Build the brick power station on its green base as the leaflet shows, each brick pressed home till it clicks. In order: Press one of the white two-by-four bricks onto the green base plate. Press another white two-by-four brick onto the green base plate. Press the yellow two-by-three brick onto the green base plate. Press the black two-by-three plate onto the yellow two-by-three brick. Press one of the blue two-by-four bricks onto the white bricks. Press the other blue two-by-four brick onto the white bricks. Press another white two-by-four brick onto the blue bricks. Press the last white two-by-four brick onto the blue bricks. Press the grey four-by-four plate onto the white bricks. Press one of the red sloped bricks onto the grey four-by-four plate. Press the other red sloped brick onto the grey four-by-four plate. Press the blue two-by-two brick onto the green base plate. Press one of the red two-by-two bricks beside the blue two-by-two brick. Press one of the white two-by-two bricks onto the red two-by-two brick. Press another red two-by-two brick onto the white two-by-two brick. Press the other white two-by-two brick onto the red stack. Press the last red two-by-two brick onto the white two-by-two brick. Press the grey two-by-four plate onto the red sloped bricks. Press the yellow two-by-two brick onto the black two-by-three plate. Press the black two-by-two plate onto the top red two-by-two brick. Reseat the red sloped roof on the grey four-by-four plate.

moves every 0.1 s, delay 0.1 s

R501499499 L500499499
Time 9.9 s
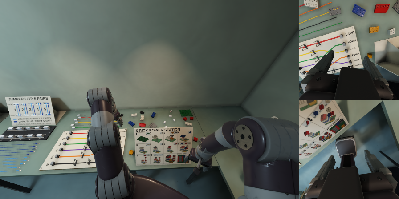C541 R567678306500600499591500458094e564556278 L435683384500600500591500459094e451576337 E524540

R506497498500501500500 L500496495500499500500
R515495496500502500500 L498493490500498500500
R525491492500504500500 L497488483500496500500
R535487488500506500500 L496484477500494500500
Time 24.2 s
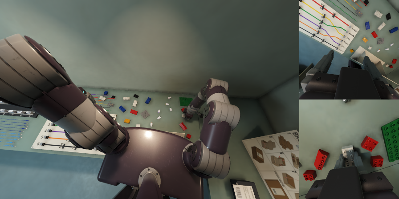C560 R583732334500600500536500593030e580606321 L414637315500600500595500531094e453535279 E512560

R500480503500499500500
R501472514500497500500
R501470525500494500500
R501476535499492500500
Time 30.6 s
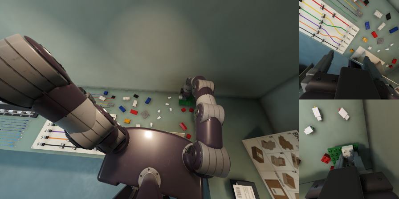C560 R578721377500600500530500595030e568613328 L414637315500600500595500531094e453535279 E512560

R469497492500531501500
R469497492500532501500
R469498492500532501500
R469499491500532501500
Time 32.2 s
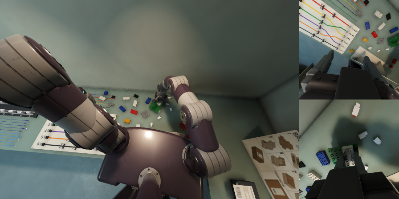C560 R524721364500600500578500438030e534607325 L414638315500600500595500531094e454535279 E512560

R492504497500509500500
R497502498500504501500
hold
R501499499
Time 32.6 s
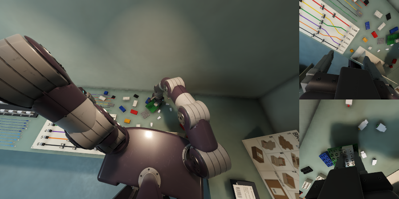C560 R521723363500600500570500428030e533608325 L414638315500600500595500531094e454535279 E512560

hold
hold
R501505499
R502510500
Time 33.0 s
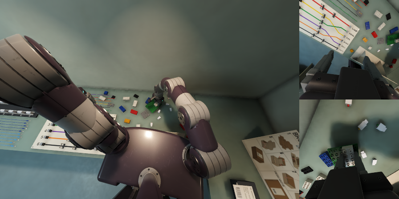C560 R521724363500600500570500428030e533609325 L414638315500600500595500531094e454535279 E512560

R501513500
R501513500
R501511499
R500507499
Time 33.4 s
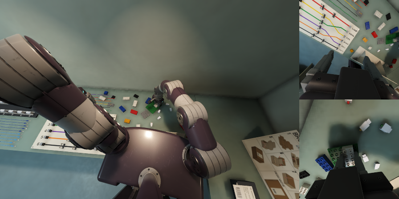C560 R521730363500600500570500428030e533615325 L414638315500600500595500531094e454535279 E512560

R500504499
hold
R501500499
hold
hold
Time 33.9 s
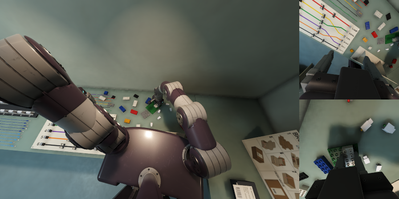C560 R521731363500600500570500428030e533616325 L414638315500600500595500531094e454535279 E512560

R501500498500500500512 L501499499500500500484
hold
hold
hold
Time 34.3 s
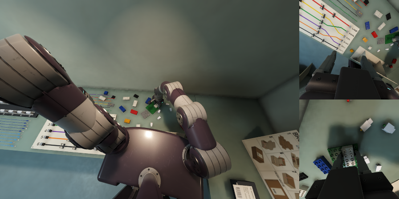C560 R521731363500600500570500428042e533617325 L414638315500600500595500531078e454535279 E512560

R500497499 L502499499
R500488499 L507499504500496500500
R501478499 L514499511500492500500
R506467496 L522502519500488500500
R511459490 L528507525501485500500
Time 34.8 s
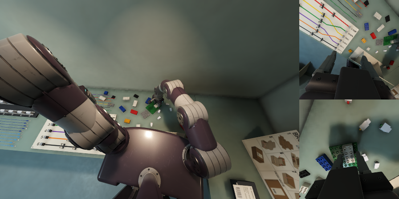C560 R521725363500600500570500428042e534607325 L418638319500600499592500539078e455535281 E512560

R516456484 L531516528501483500500
R520457480 L532525529501482500500
R524458478499499500500 L532530529501482499500
R525460477e515455488 L531533528501483499500e497506519
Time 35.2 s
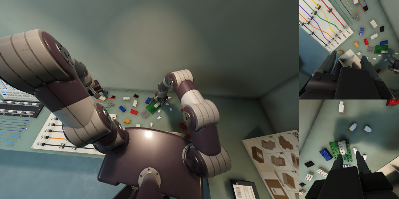C560 R528706356499600501570501428042e539586320 L431647332499600499579502561078e453539292 E512560

R526461476 L530535527501484499500e499518539
R527462474499500499500 L529537526501484499500e500520544
R528464474499499499500 L527538525502485500500e503523543
R529466472 L526540524502486500500e506528540
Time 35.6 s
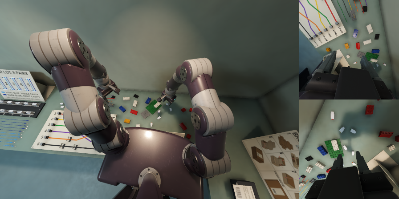C560 R540689345500600501570501429042e546568312 L444663344500600498562502579078e454548310 E512560

R530466472 L525541523502486499500e508531540
R531467471 L524542521502486499500e509534538
R531468471499499499500 L522543520501487500500e511537535
R531469470 L521545519501488500500e512540533
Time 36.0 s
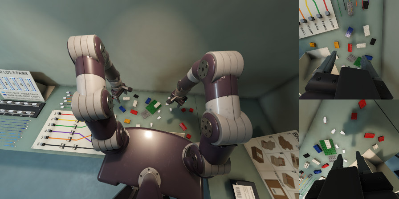C560 R552675333500600501571501430042e555553299 L454682354500600499544501590078e458563327 E512560

R532470469 L520546519502489500500e512542530
R533471469 L519546518502490499500e512542527
R533472469 L517547515502491499500
R533473468499499499500 L515547514502492500500
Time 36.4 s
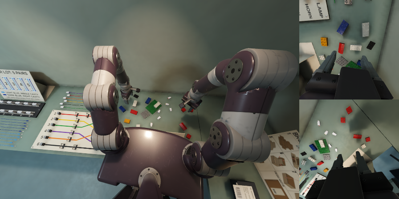C560 R566662321499600501572501430042e561543283 L462703363500600499528501596078e463582340 E512560

R534475467 L512543511501493500500
R535475467 L509536508501495500500
R535476467498499499500 L505526504
R535478466 L502515502502499499500
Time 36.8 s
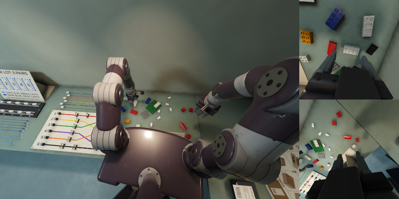C560 R580651307499600501572502431042e563537266 L467720367499600499520502598078e467598345 E512560

R536479466 L500506500
R536480465
R536480465498499499500
R536482465
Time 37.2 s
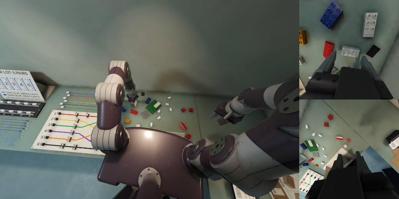C560 R594643295499600501573502432042e562535258 L467723368500600500519500598078e466599345 E512560

R537488464
R537494464
R534498467499499499500
R529499472
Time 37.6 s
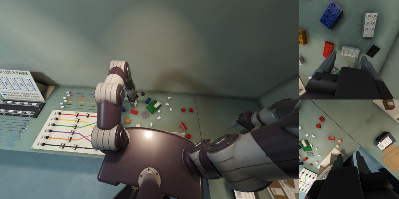C560 R609638280499600501574502432042e564534255 L467723368500600500519500598078e467599345 E512560

R520499479
R512499487
R506499494
hold
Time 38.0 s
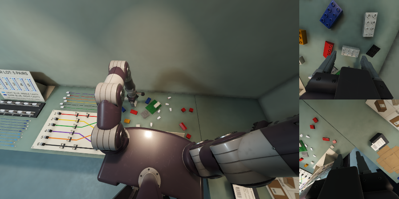C560 R619638271499600501574501433042e569535255 L467723368500600500519500598078e466599345 E512560

R500499498499500499500
hold
hold
hold
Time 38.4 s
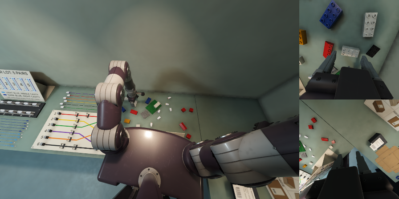C560 R619638271500600500574500433042e569535255 L467723368500600500519500598078e466599345 E512560

hold
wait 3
L500508501
L500516503500501500500
L500519502
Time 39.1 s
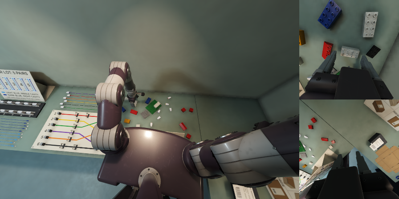C560 R619638271500600500574500433042e569535255 L467726368500600500519500598078e466601346 E512560

L500518501500501500500
L500513500
L500506499
L500502499
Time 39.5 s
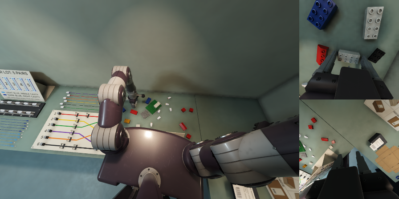C560 R619638271500600500574500433042e569535255 L468733369500600500520500598078e467609346 E512560

hold
hold
L499499499500500500460
L499499499500500500460
L500499499500500500460
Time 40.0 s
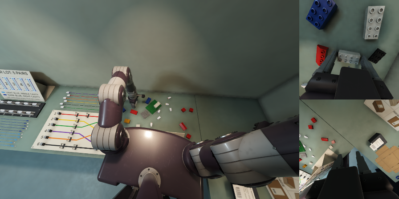C560 R619638271500600500574500433042e569535255 L468733369500600500520500598062e467609346 E512560

L500499499500500500490
L500498499500500500490
L501490500500501500490
L506481500500502500500
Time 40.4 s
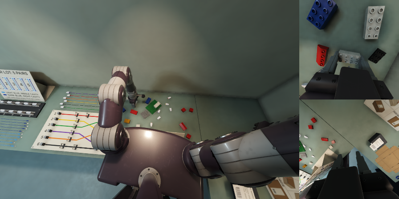C560 R619638271500600500574500433042e569535255 L468732369500600500521500598062e467608346 E512560

L519478500500507500500
L532479501500512500500
L539484502500515500500
L542490502500516500500
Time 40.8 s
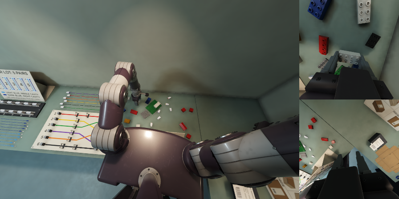C560 R619638271500600500574500433042e569535255 L480723370499600500536500593062e476600345 E512560

L543495503500517499500
L542497503500517499500
L542499502500516499500
L542502502500516499500
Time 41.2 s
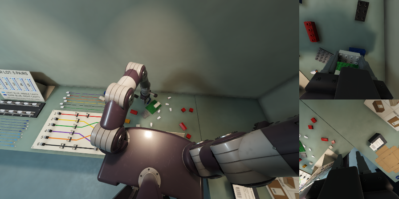C560 R619638271500600500574500433042e568535255 L499722371499600500559500581062e489602342 E512560

L537507502500515499500
L530511502500512499500
L518512501500507499500
L506510500
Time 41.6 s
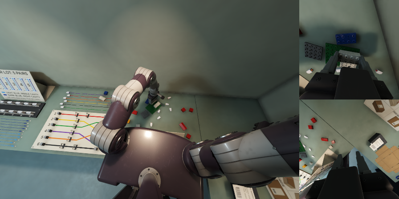C560 R619638271500600500574500433042e568535255 L512726372499600499572501569062e496609340 E512560

L500505500
hold
hold
hold
hold
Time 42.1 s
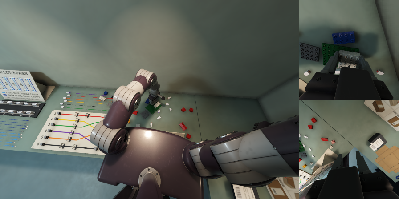C560 R619638271500600500574500433042e568535255 L512728372500600500572500569062e497610340 E512560

hold
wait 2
L503503496
L507506493500499500500
L505505495
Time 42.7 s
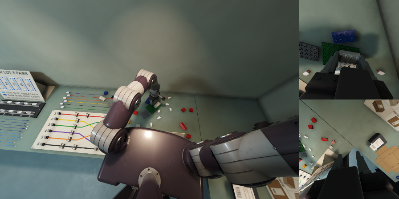C560 R619638271500600500574500433042e568535255 L514729371500600500572500570062e498611339 E512560

L501503498
L499503499
L499503499
L499502499
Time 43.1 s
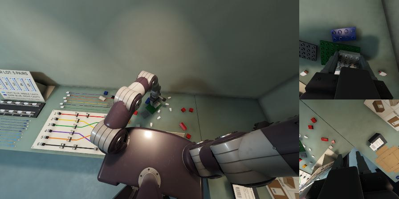C560 R619638271500600500574500433042e568535255 L515731370500600499571500570062e498613339 E512560

L499502499
hold
hold
hold
L499507499
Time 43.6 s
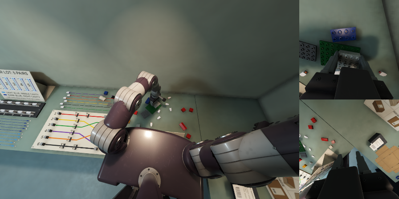C560 R619638271500600500574500433042e568535255 L515731371500600500571500570062e498613339 E512560

L499512499
L499514499
L499513499
L499514499
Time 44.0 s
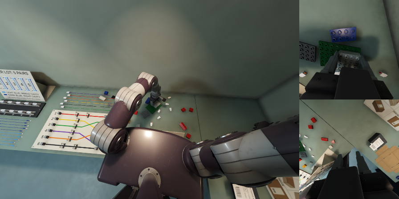C560 R619638272500600500574500433042e569535257 L515732372500600500571500570062e499615341 E512560

L499513499
L499508499
L499502499
L499501499
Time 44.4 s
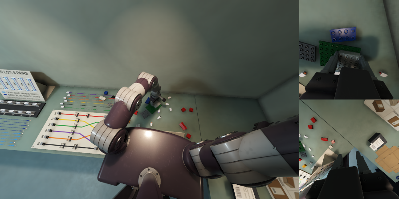C560 R619638271500600500574500433042e569535256 L515732371500600500571500570062e499615340 E512560

hold
hold
L499501499500500500512
hold
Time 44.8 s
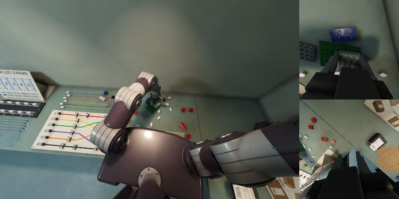C560 R619638271500600500574500433042e568535255 L515732371500600500571500570075e498614339 E512560

hold
L499499499
L499497499
L499488499
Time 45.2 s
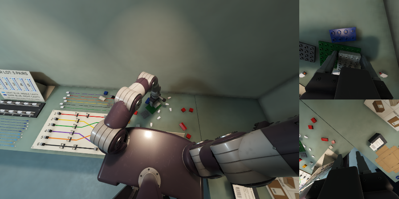C560 R619638271500600500574500433042e568535255 L514732370500600500571500570074e498614339 E512560

L497480497
L488479490498505498500
L477482482496511496500
L469487478494515496500
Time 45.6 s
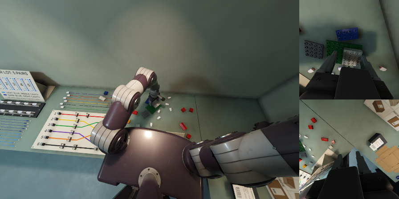C560 R619638271500600500574500433042e568535255 L509724367503600497577500564074e495604339 E512560

L465493475493517496500
L464496473493517496500
L464497472492517496500
L464498472492517497500
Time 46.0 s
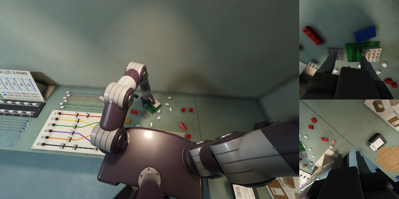C560 R619638271500600500574500433042e568535255 L495721355507599486591500542074e484599341 E512560

L463499473492517498500
L463499473492518498500
L463498472492518498500
L462499472492517499500
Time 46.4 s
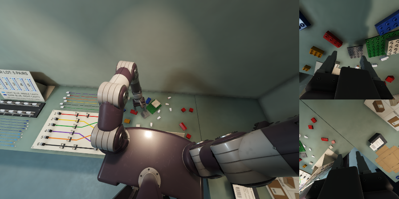C560 R619638271500600500574500433042e569535255 L479721344505596473599499517074e473598342 E512560

R499499499 L462499472491517500500
L462500473491517501500
L463500474492517502500
L466501476493516502500
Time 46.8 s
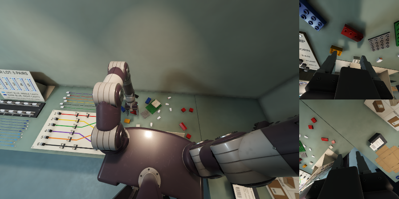C560 R619638271500600500574500433042e569535255 L465721334499593462600499494074e466598343 E512560

L472502480494513502500
L481503486496509502500
L488504492498505502500
hold
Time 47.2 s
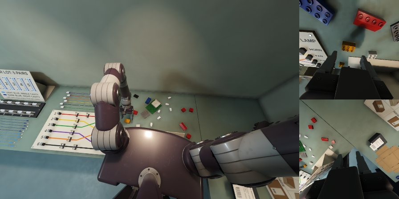C560 R619637271500600500574500433042e569535255 L455722326491590457597499478074e461601343 E512560

L498500499499501501500
hold
hold
hold
L499508499500500500488
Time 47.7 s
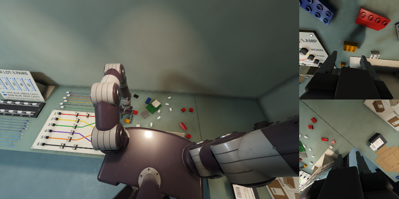C560 R619638271500600500574500433042e569535255 L453722326489589456597500476074e460602343 E512560

L499516498
L499519498
L499517499501500500500
L499512499
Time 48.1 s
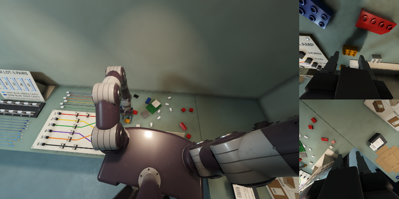C560 R619638271500600500574500433042e569535255 L453728326489589455597500476062e460608344 E512560

L500507499
hold
hold
hold
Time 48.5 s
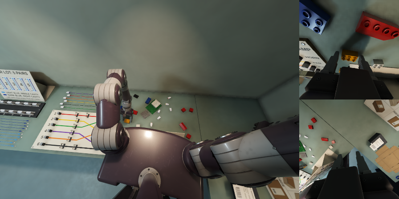C560 R619638271500600500574500433042e569535255 L453732326489589456597500476062e460611344 E512560

L500499499500500500460
L500499499500500500460
L499500500500500500460
L499500500500500500490
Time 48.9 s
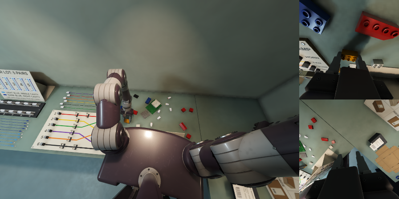C560 R619638271500600500574500433042e569535255 L453732326489589456597500476046e460611344 E512560

L502496500500499500490
L507489500500497500490
L517486502500492500500
L527488505500487499500
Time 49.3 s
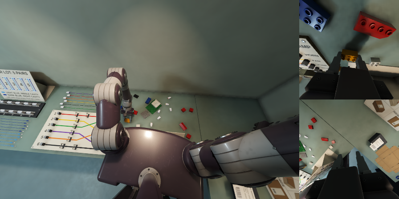C560 R619637271500600500574500433042e569535255 L457728326491589455598501482046e463608344 E512560

L534492509500483499500
L536494512500482499500
L535496514500481499500
L534497517500480499500
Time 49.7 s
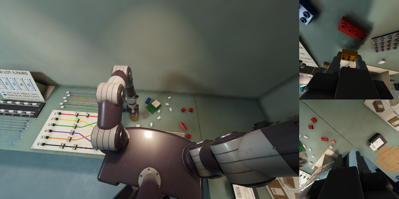C560 R619638271500600500574500433042e568535255 L470726331501589455600501504046e468606344 E512560

L532498520500481499500
L530499521500481498500
L529499524500481498500
L527499526501481499500
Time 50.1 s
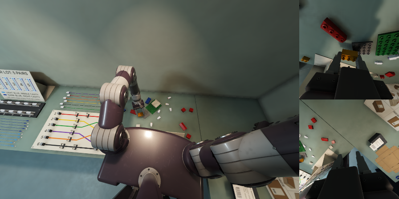C560 R619638271500600500574500433042e568535255 L486725341516589457593501536046e474608345 E512560

L525499528501480499500
L523500531500480499500
L520501531500482499500
L516502528501485499500
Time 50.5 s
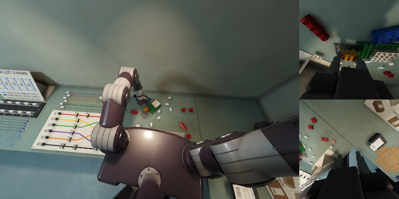C560 R619638271500600500574500433042e568535255 L495725353526589462581501558046e475610346 E512560

L511504522501488500500
L506506512501493500500
L502506505
hold
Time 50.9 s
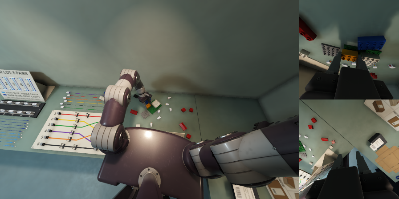C560 R619638271500600500574500433042e568535255 L499728360531589467572500569046e476615346 E512560

L500500500500499500500
hold
hold
L499499499
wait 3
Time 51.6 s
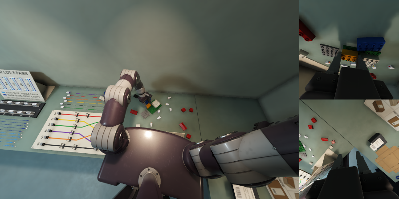C560 R619638271500600500574500433042e568535255 L499728361531589467572500570046e476616346 E512560

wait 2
L499501499
L499503499
L499503500
L500503500
L500503499
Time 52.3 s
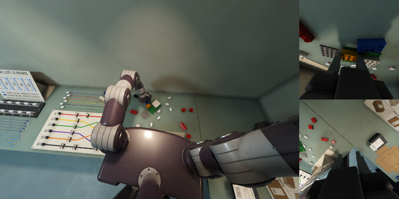C560 R619638271500600500574500433042e568535255 L499729361531589467572500570046e475617346 E512560

L500503499
hold
hold
hold
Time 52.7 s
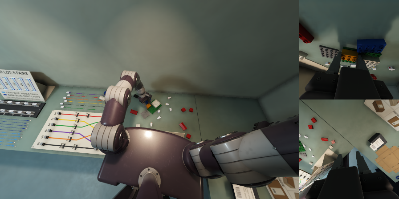C560 R619638271500600500574500433042e569535255 L499730361532589467572500570046e475618347 E512560

L499507499
L499510499
L500511499
L500512499
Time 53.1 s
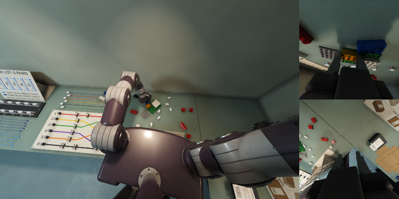C560 R619638272500600500574500433042e568535256 L499730362532589467572500570046e475619348 E512560

hold
hold
L500507499
L499502498
